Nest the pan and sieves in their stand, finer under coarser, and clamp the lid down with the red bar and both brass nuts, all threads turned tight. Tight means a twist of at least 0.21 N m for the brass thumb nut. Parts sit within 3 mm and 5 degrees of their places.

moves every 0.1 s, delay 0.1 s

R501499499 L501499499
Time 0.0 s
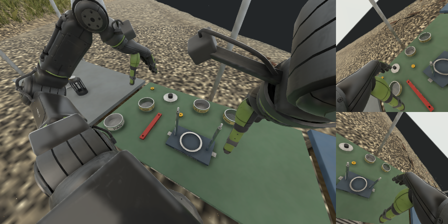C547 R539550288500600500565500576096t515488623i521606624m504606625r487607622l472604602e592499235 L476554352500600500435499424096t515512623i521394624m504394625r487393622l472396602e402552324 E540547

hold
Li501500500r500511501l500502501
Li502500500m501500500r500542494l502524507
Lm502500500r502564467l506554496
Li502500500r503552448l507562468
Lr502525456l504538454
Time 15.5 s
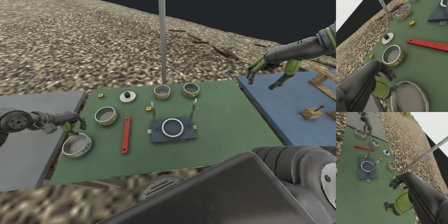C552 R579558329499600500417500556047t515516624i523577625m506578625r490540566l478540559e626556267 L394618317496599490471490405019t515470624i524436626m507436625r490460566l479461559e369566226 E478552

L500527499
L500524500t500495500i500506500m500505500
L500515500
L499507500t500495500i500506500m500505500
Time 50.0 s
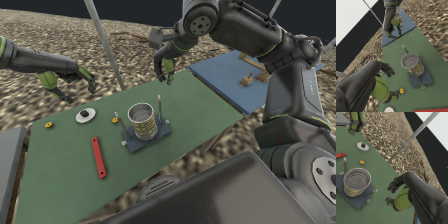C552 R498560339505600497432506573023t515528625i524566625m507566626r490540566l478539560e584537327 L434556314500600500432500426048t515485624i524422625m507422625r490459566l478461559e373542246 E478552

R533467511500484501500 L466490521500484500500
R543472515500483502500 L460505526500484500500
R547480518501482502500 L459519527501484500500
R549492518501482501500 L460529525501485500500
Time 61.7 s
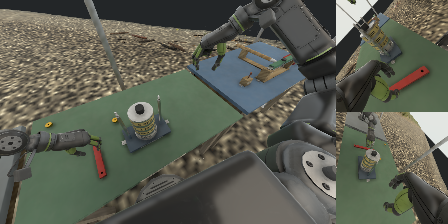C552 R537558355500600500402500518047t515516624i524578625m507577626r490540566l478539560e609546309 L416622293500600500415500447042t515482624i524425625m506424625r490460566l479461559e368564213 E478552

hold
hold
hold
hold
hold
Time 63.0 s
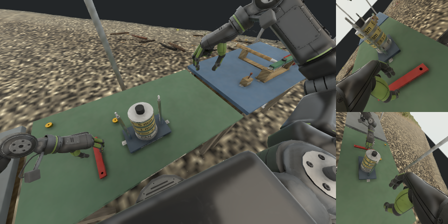C552 R537558355500600500402500518047t515516624i524578625m507577626r490540566l478539560e608546309 L416626293500600500415500448042t515482624i524425625m506424625r490460566l479461559e368566214 E478552

L504515497t501492499i499504500m500503500r500500499l500500499
L503517498t500497500i500501500m500501500r501500500l500501500
L501514499t501493498i500504499m500504499r500500499l500500499
L500511499t500502500i501500500m500501500r500500501l500500501
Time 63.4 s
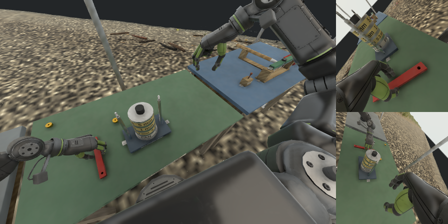C552 R537558355500600500402500518047t515516624i524578625m507577626r490540566l478539560e608546309 L417631293500600500415500448035t515477624i524427625m506426625r490460565l479461559e369567214 E478552

L499508499i500500501
Li500499501
L499503499t499503501
Li500497500
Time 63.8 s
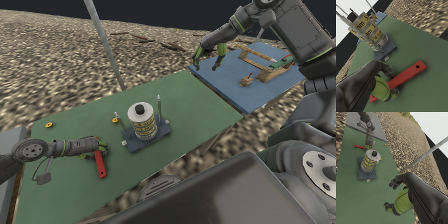C552 R537558355500600500402500518047t515516624i524578625m507577626r490540566l478539560e608546309 L417633293500600500415500448034t515478624i524430625m506428625r490460566l478461560e369569215 E478552

hold
Lt500496500i500504500m500504500
L499501499500501500500i500504500
L499499499m500505500
L499498499500500500500t500496500i500505500m500505500
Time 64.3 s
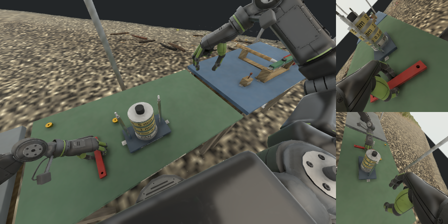C552 R537558355500600500402500518047t515516624i524578625m507577626r490540566l478539560e608546309 L417633293500600500415500448030t515476624i524431625m506430625r490460566l478461560e369569215 E478552

Lt499496500i500504500
Li500504500m500505500
Li499501500m500501500
Lt501492498i499504499m500503499r500500498l501500498
Lt502485495i499506498m500506497r500500497
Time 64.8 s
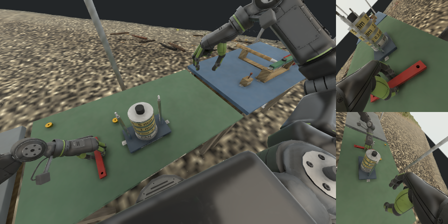C552 R537558355500600500402500518047t515516624i524578625m507577626r490540566l478539560e608546309 L417633293500600500415500448024t515473625i524435626m506435626r490460566l478461560e369568215 E478552

Lt502483495i499508498m500507497l501500497
L501497499t502483495i499509498m500509497r500500497l501500497
L501487499500498500500r500500497
L500475500500496500500r500500497l501500498
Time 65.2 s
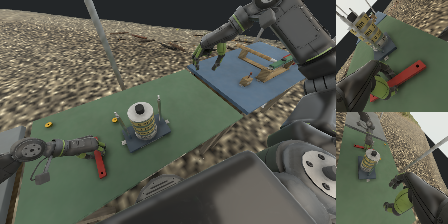C552 R537558355500600500402500518047t515516624i524578625m507577626r490540566l478539560e608546309 L418632292500600500415500448021t515471624i524435626m507435625r490460562l479461556e369568214 E478552

L501461501500491500500i499509497r500500497l500500498
L504451502500485500500
L506448503500482501500t501483495r500499497l500500498
L509448505499482501500
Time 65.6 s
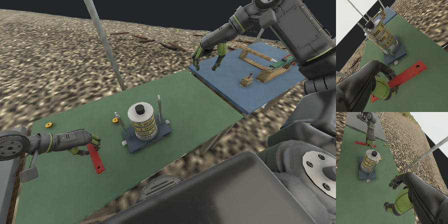C552 R537558355500600500402500518047t515516624i524578625m507577626r490540566l478539560e609546309 L418615293499600500425500434021t516472624i524436625m507436625r490460559l479461554e368563212 E478552

L512448508499481500500e498486513
L515449510499481500500r500499498l500499499
L517451512499482500500
L519452514499482500500
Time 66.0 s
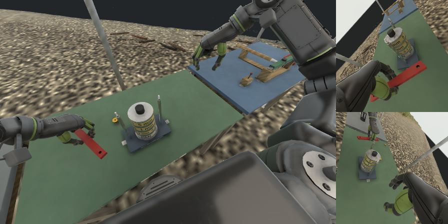C552 R537557355500600500402500518047t515516624i524578625m507577626r490540566l478539560e608546309 L424593297498600498445498416021t515472624i524436625m507436625r490459557l479460552e367557216 E478552

L522454515499481500500t502483495r499499499l500499499
L526457516499481500500
L529461517499482500500
L532465518499482500500
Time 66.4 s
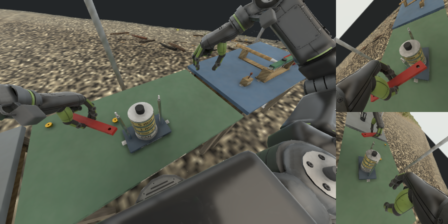C552 R537557355500600500402500518047t515516624i524578625m507577626r490540566l478539560e608546309 L434575304499600496470496405021t515472624i524436625m507436625r490458556l478459551e369552235 E478552

L536469520500481500500
L539472521500481500500
L540477521499482499500e537469549
L541481520499482499500e540469543
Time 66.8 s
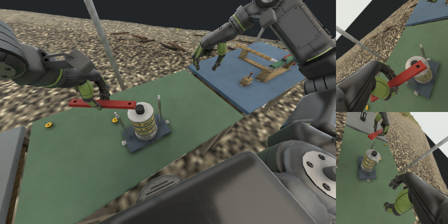C552 R537558354500600500402500518047t515516624i524578625m507577626r490540566l478539560e608546309 L449562313499600495497495400021t515472624i524436625m507436625r490458556l478459551e380540260 E478552

L538487518499482500500e539466533
L533493516500482500500e538468525
L526501513500482499500e533475518
L520508510500482499500e529480513
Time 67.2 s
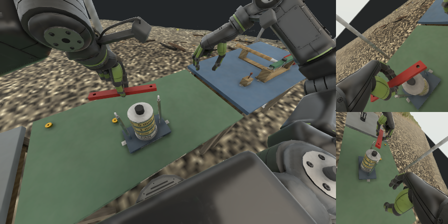C552 R537558354500600500402500518047t515516624i524578625m507577626r490540566l478539560e608546309 L465558321501600494524494403021t515472624i524436625m507436625r490458556l478459551e397527274 E478552

L513516507500482499500e524485510
L508522504500483499500e519490508
L503523501500489499500e511498506
L501521499500495500500
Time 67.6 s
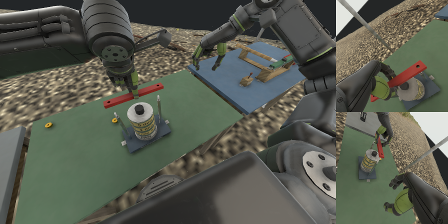C552 R537558354500600500402500518047t515516624i524578625m507577626r490540566l478539560e608546309 L470567324504600493547493412021t516472624i524436625m507436625r490458556l478459551e407520279 E478552

L499512498
hold
hold
hold
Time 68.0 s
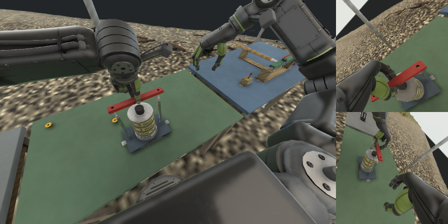C552 R537558354500600500402500518047t515516624i524578625m507577626r490540566l478539560e608546309 L470571324503600493549493413021t516472624i524436625m507436625r490458556l478459551e408522280 E478552

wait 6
L499499498
hold
hold
hold
L499502499500499501500
L499505499
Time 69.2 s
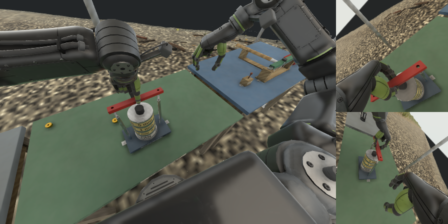C552 R537558354500600500402500518047t515516624i524578625m507577626r490540566l478539560e608546309 L470571324503600493549493413021t516472624i524436625m507436625r490458556l478459551e408522280 E478552

L499506498500499501500
L499505498
Li499508498m499509496r500499500l500499500
L499500499
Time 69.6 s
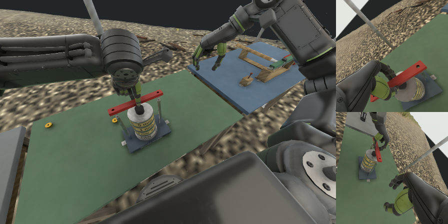C552 R537558354500600500402500518047t515516624i524578625m507577626r490540566l478539560e608546309 L470574324502600493551493414021t516472624i524436625m507436625r490458556l478459551e408523281 E478552

hold
hold
hold
L500498498501501499500
L500498498502502498500
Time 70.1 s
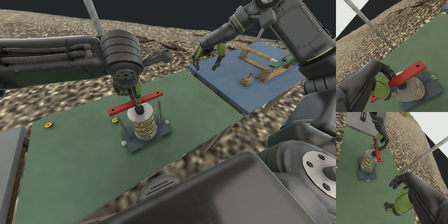C552 R537558354500600500402500518047t515516624i524578625m507577626r490540566l478539560e608546309 L470575324502600493550493414021t516472624i524436626m506436625r490457556l478458551e408523281 E478552

hold
hold
hold
hold
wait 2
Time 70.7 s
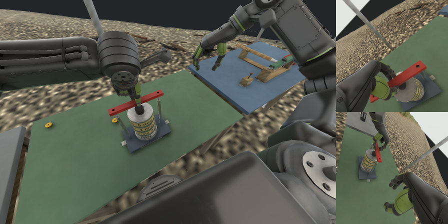C552 R537558354500600500402500518047t515516624i524578625m507577626r490540566l478539560e608546309 L470574324504600495549494413021t516472624i524436626m506436625r490457556l478458551e407523280 E478552

L499500499
L498501499
L498503499
L499503499
L500503499
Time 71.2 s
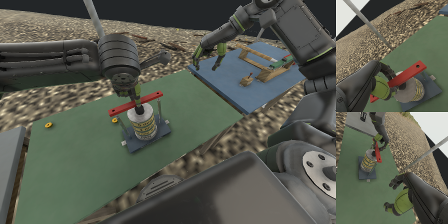C552 R537558354500600500402500518047t515516624i524578625m507577626r490540566l478539560e608546309 L470576324504600495549494413021t516472624i524436626m506436625r490457556l478458551e407524280 E478552

L500503498
hold
hold
hold
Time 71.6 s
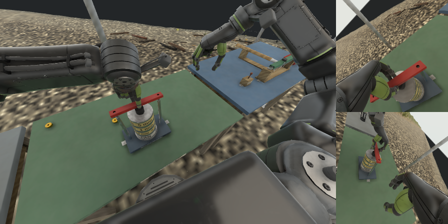C552 R537558354500600500402500518047t515516624i524578625m507577626r490540566l478539560e608546309 L470577324504600495549494413021t516472624i524436626m506436625r490457556l478458551e407525281 E478552

hold
hold
L499503500
L499507500
L499508500501500500500
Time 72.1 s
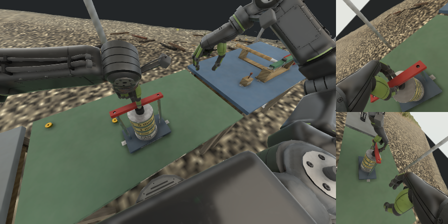C552 R537558354500600500402500518047t515516624i524578625m507577626r490540566l478539560e608546309 L470578324504600495549493413021t516472624i524436625m506436625r490457556l478458551e406525281 E478552

L499506499502500501500
L500505498504500502500
L500504497505500503500
hold
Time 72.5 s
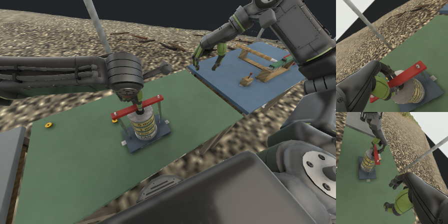C552 R537558354500600500402500518047t515516624i524578625m507577626r490540566l478539560e608546309 L470581324502600499549498413021t516472624i524436625m506436625r490457556l478458551e407527282 E478552

L500499498
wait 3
Lt501491498i499504499m500504499
Lt500499500i500501500m500501500
Lt500502500i500498500m500498500
L499497499t500504500i500496500m500496500
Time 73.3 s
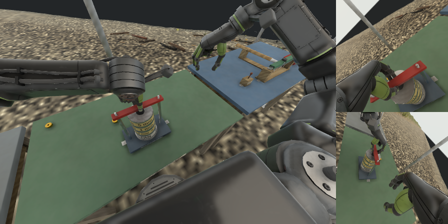C552 R537558354500600500402500518047t515516624i524578625m507577626r490540566l478539560e608546309 L470582324501600500549500413023t516473624i524435626m506436625r490457556l478458551e407527282 E478552

L499487499t500507500i500491500m500491500r500501502l500501501
L499476499501501500500t500501500i500497500m500498500r500500503l500500502
L496470500501506500500t500507500i500491500m500491500r500500504l501502504e494485490
L490471502500512500500r500501503l500501503e485488485
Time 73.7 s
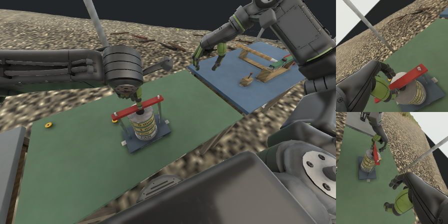C552 R537558354500600500402500518047t515516624i524578625m507577626r490540566l478539560e608546309 L470575324500600501547500412034t516478624i524429626m506430625r490458558l478458553e407524281 E478552

L477477507500516500500r500503504l501502505
L465489512500517500500r500503504
L459505515500517500500l501501503
L459519515500518500500r500500502
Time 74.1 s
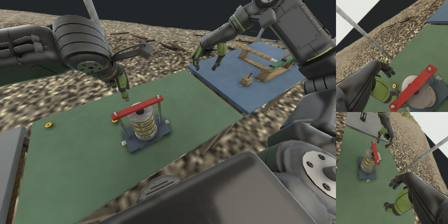C552 R537558354500600500402500518047t515516624i524578625m507577626r490540566l478539560e608546309 L459568329501600500526500403046t515483624i524423626m506423625r490461563l478461558e397523273 E478552

L463530513500518501500r500500502l500500501
L467536510500518501500
L469540509501518500500r500499501e478527478
L471541509501518500500r500499501l501500501e482526480
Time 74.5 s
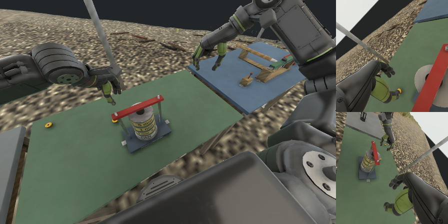C552 R537558354500600500402500518047t515516624i524578625m507577626r490540566l478539560e608546309 L444582334500600499499499400046t516484624i524422626m506423625r490461565l478461559e384536263 E478552

L472541509501518500500
L473544508500518500500
L474544508500517501500
L476544508500516501500
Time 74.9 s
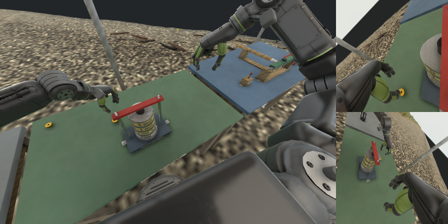C552 R537558354500600500402500518047t515516624i524578625m507577626r490540566l478539560e608546309 L432601339500600499473500404046t516484624i524422626m506423625r490460566l479461560e377547256 E478552

L478545507501515500500
L481544505501513500500e501520499
L487537502501508500500
L495526501
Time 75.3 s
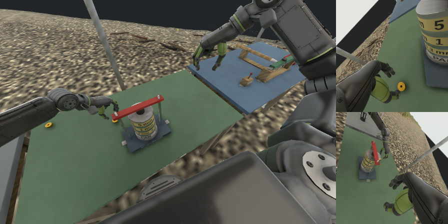C552 R537558354500600500402500518047t515516624i524578625m507577626r490540566l478539560e609546309 L424620342500600500454500411046t516484624i524422626m506423625r490460566l479461560e377557255 E478552

L499514499500501501500
hold
hold
hold
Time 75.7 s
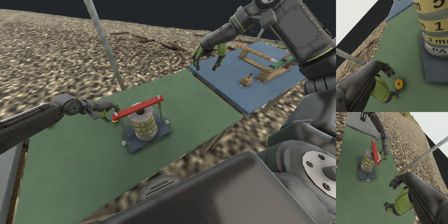C552 R537558354500600500402500518047t515516624i524578625m507577626r490540566l478539560e608546309 L423625342500600500453500412046t516484624i524422626m506423625r490460566l479461560e378561255 E478552

hold
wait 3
L500508498i500501500
L500516497t500495499i499503499m500502499r500500499l500500499
L500518497t499497500i500504500m500504500r500501500l500500499
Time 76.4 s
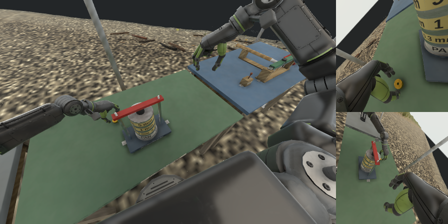C552 R537558354500600500402500518047t515516624i524578625m507577626r490540566l478539560e608546309 L423628342500600500453500412046t516484624i524423626m506423625r490460566l479461560e378561255 E478552

L500515499t500494500i499503500m500503500r500500499
L500511499t500500501i500501500r500500501l500500501
L500508498t500494499i500503499m500502499r500499500l501500500
Lt500501500i501500500m500501500l500500501
